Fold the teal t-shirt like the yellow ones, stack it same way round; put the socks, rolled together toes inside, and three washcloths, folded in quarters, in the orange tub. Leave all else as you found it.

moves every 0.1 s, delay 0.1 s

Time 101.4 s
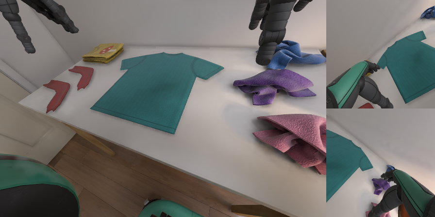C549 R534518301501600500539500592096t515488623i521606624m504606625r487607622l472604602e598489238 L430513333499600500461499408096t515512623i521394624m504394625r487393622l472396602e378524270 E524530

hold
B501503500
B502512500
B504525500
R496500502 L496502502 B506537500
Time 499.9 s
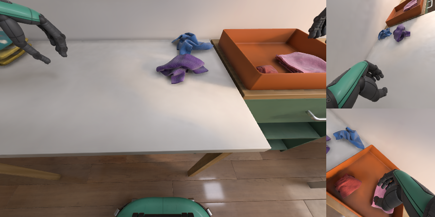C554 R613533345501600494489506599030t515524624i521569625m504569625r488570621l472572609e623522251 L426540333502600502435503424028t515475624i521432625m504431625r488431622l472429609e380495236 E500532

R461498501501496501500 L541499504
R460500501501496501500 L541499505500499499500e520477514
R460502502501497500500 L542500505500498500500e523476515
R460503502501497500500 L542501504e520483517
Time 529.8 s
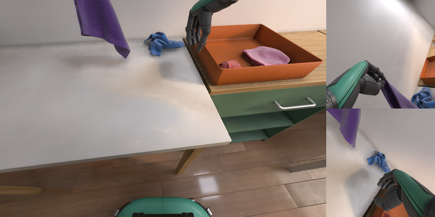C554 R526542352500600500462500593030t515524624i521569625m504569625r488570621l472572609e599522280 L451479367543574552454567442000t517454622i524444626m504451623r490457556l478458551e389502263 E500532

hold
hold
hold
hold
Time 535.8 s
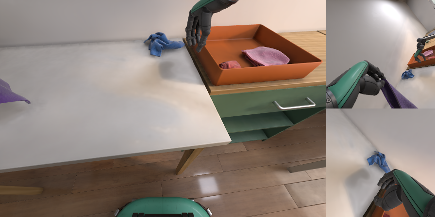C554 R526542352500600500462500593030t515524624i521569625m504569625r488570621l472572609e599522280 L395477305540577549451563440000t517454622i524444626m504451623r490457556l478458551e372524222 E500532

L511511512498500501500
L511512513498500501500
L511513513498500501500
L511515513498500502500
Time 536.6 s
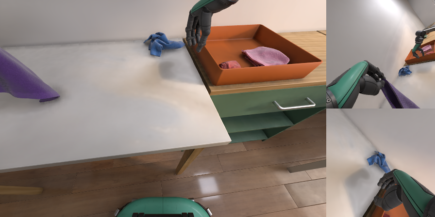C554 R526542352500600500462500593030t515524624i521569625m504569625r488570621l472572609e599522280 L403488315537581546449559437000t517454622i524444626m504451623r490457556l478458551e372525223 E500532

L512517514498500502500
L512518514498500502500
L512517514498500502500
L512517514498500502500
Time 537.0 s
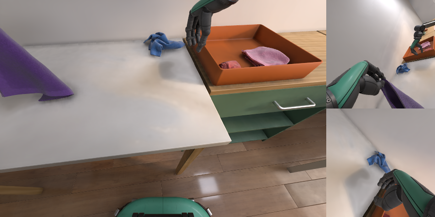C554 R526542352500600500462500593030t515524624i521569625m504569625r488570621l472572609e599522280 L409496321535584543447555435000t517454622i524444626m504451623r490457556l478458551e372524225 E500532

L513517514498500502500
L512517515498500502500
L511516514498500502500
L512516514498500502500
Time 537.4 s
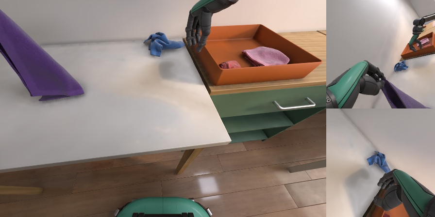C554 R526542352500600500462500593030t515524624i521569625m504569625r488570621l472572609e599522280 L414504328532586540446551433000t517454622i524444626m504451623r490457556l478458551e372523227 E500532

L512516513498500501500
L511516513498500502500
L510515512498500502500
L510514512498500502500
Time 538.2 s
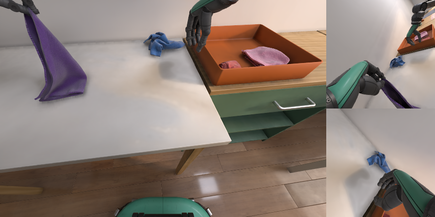C554 R526542352500600500462500593030t515524624i521569625m504569625r488570621l472572609e599522280 L424518339528590533443543430000t517454622i524444626m504451623r490457556l478458551e373519235 E500532

L507508508499500502500e501497507
L506508506e501498506
Le501499504
hold
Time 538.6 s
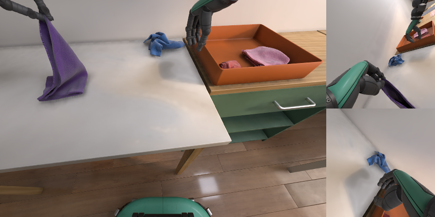C554 R526542352500600500462500593030t515524624i521569625m504569625r488570621l472572609e599522280 L426522343526591531442541429000t517454622i524444626m504451623r490457556l478458551e374519238 E500532

L500499500
hold
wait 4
L501501500
L503505504499500501500
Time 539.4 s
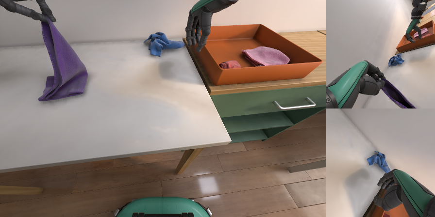C554 R526542352500600500462500593030t515524624i521569625m504569625r488570621l472572609e599522280 L427522343526591532442541429000t517454622i524444626m504451623r490457556l478458551e374519238 E500532

L507510508498500502500
L509514511497500502500
L510515512497500502500
L510515513498500502500
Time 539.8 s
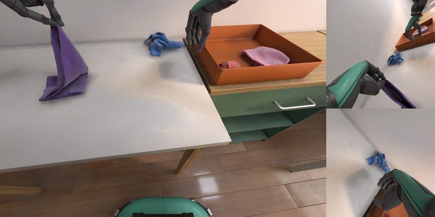C554 R526542352500600500462500593030t515524624i521569625m504569625r488570621l472572609e599522280 L429526346524593529441538428000t517454622i524444626m504451623r490457556l478458551e375518242 E500532

L511516514498500502500
L512517514497500502500
L512516515497499502500e506499518
L513517516497499503500e509499519
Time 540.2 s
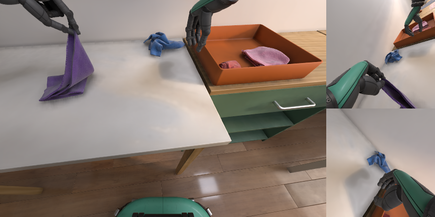C554 R526542352500600500462500593030t515524624i521569625m504569625r488570621l472572609e599522280 L433533351522594526440534427000t517454622i524444626m504451623r490457556l478458551e377516248 E500532

L513518516497500503500e510499519
L514516516498500502500e510495519
L513517515498500502500e511493518
L513518516497500503500
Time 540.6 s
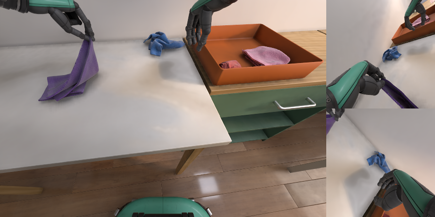C554 R526542352500600500462500593030t515524624i521569625m504569625r488570621l472572609e599522280 L439541359518596521440527425000t517454622i524444626m504451623r490457556l478458551e382515256 E500532

L514517518497500503500
L514518517498500503500
L513516517498500502500
L513514516498500502500
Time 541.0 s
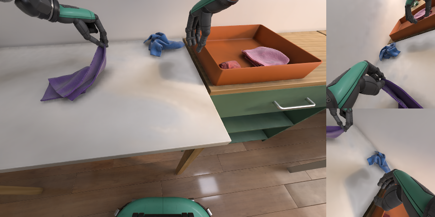C554 R526543352500600500462500593030t515524624i521569625m504569625r488570621l472572609e599522280 L444548365514598517439522424000t517454622i524444626m504451623r490457556l478458551e387513265 E500532

L514514516498500502500
L514513516498500502500
L513513516497499502500
L512512516497499503500
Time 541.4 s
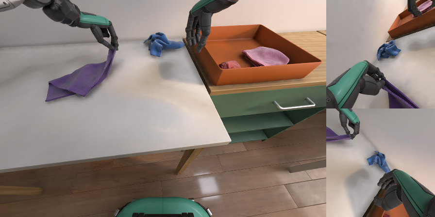C554 R526542352500600500462500593030t515524624i521569625m504569625r488570621l472572609e599522280 L451555373511599513438517424000t517454622i524444626m504451623r490457556l478458551e395514273 E500532

L512510515498500503500
L512508514498500502500
L510507512
L506504507499500501500
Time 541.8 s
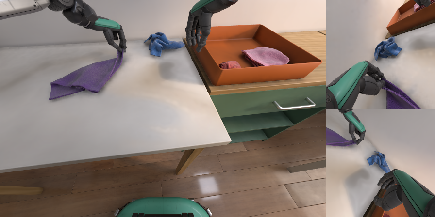C554 R526542352500600500462500593030t515524624i521569625m504569625r488570621l472572609e599522280 L456560380507599508438511423000t517454622i524444626m504451623r490457556l478458551e404514281 E500532

L502501502
L500499500
hold
hold
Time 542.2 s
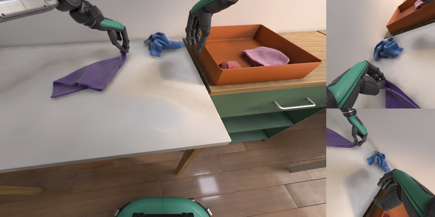C554 R526542352500600500462500593030t515524624i521569625m504569625r488570621l472572609e599522280 L457561382506600507437510423000t517454622i524444626m504451623r490457556l478458551e407515283 E500532

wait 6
Li496517493
Lt502478488i497514494m501510494
Lt500497499i500496501m501498500r500504507l501501501
Lt498526506i500475503m501474506r500504531l503507517
Lt498547504i499458500m500452504r497476561l502497544
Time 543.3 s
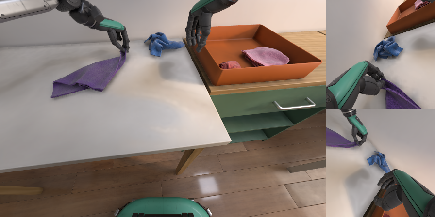C554 R526542352500600500462500593030t515524624i521569625m504569625r488570621l472572609e599522280 L457562382506600507437510423000t518453622i524440627m505450623r490460559l478459552e407515283 E500532

Lt497554501i498461498m499449502r494441559l496463555
Lt500534497i498475496r497438534l490433535
Lt500520496i498489497m500485497r500460507l494444510
Li499495498r502485498l495469494
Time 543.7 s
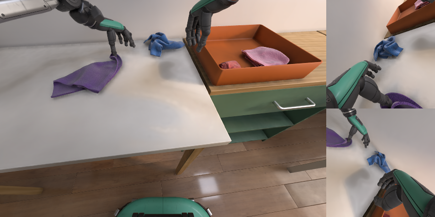C554 R526542352500600500462500593030t515524624i521569625m504569625r488570621l472572609e599522280 L457562382506600507437510423090t515504625i522399626m504399627r486413624l477429609e407515283 E500532

Lr501490498l500489495
Lm500499500r500493499
L500497500501500500500t500495501i500504500m500505500r500504499l500519506
L500491499502500499500t500489501i500509500m500511500r500512500l500507504
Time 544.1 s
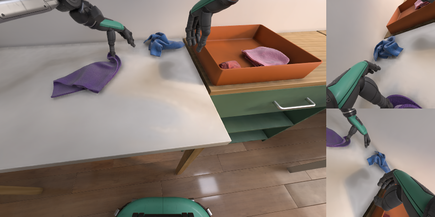C554 R526542352500600500462500593030t515524624i521569625m504569625r488570621l472572609e599522280 L457561382506600508437510423096t515512623i521398625m504394625r487394622l472397603e407515283 E500532

L500486498502500498500t500485501i500509500m500512500r500512500l500505503
L500484497503500498500t500487500m500512500r500512500l500501501
L501485496503500498500t500488500i500507499m500512500r500512500l501510502
L500486496503500498500t500487500i500509499m500512500r500512500l500511502
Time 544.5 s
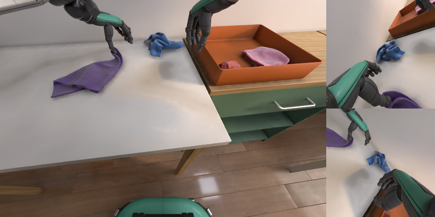C554 R526542352500600500462500593030t515524624i521569625m504569625r488570621l472572609e599522280 L458556381509599511438514423073t515496624i521408626m504409625r487410622l472408608e405513281 E500532

L500489494502500498500t500487500i500510500m500512500r500512500l500511500
L500491491t500489500i500512500m500512500r500512500l500511500
L499492487501500499500t500491500i500512500m500512500r500511500l500510500
L499492483t500493500i500511500m500505500r500505500l500504500
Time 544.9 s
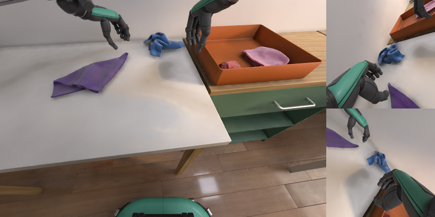C554 R526543352500600500462500593030t515524624i521569625m504569625r488570621l472572609e599522280 L458551378511598514438518423044t515482624i521422626m504424625r487425622l472423609e401512278 E500532

L498493479501500499500t500498500i500505500m500505500r500503500l500503500
L497493476t500497500i500503500
L497494473t500497499i500502499
L497495472500501499500t500499500i500501500
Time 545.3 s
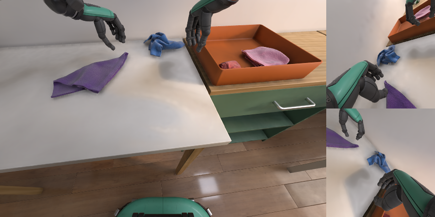C554 R526542352500600500462500593030t515524624i521569625m504569625r488570621l472572609e599522280 L457549371512598516439520424033t515477624i521429625m504430625r487430622l472427609e394510272 E500532

L497496472
L496498473t500501501
L497499474500500500500
L497499476500499499500e487506483
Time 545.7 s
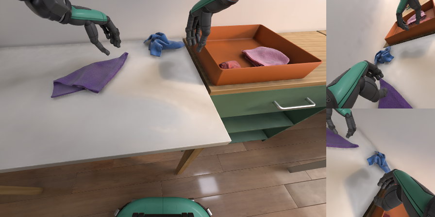C554 R526542352500600500462500593030t515524624i521569625m504569625r488570621l472572609e599522280 L455547357513598516438521424031t515476625i521430625m504431625r488430622l472428609e387509263 E500532

L497501478t500499500
L497504479500499500500
L497505480
L497506481499499500500
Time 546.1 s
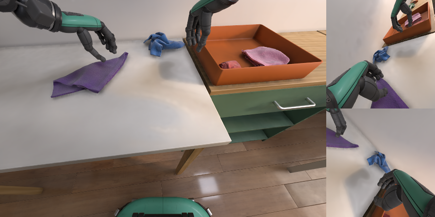C554 R526542352500600500462500593030t515524624i521569625m504569625r488570621l472572609e599522280 L454548348513598518440522423030t515476625i521430625m504431625r488430622l472428609e382512255 E500532

L497507482499498500500
L497508483
L497508483
L497508485500499500500
